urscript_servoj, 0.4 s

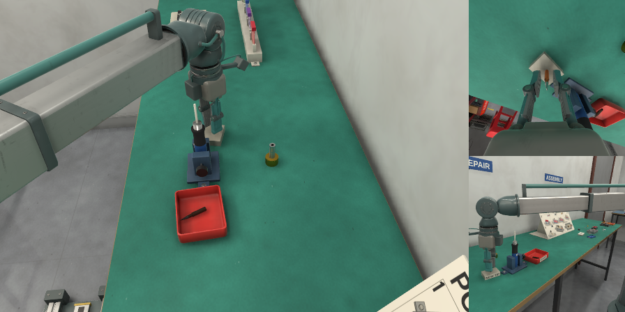R joints 34 86 268 266 0 -85 -160, 868 -559 44, 0 0 -100, -81 -58 0, 22. Torso joints 659. Camera 149 -584 604, 73 -2 -68, -7 -100 -5
servoj([0.5993, 1.4929, 0.268, 0.266, -0.0018, -1.4913, -2.7914])
rq_move(195)
set_torso([0.659])

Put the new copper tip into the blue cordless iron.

servoj([0.5992, 1.4870, 0.268, 0.266, -0.0018, -1.4844, -2.7913])
